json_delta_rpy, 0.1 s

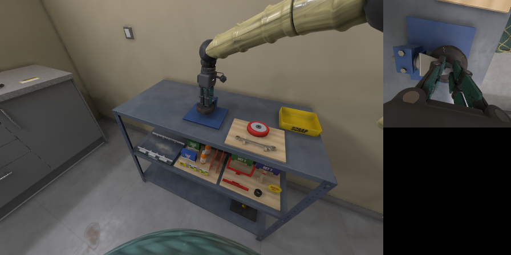R 766 143 110, 0 0 -100, -96 29 0, 20. Camera 132 25 467, 73 23 -64, 30 -96 0

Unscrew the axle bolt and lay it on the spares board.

{"arm": {"position": {"x": 0.4, "y": 1.0, "z": 0.0}, "grip": 0.00}}
